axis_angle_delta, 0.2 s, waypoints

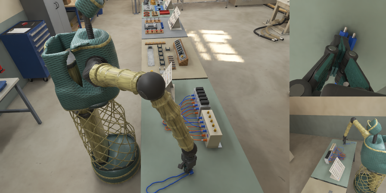R 585 -640 29, 8 0 -100, 30 -95 2, 0. Base. Camera 307 -1196 1141, 4 76 -65, 99 -10 -5

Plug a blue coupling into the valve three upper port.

position: 0.1 -0.1 -1.0; rotation: 0.55 0.84 -0.01 0.6
base: 0.0 0.0 0.0
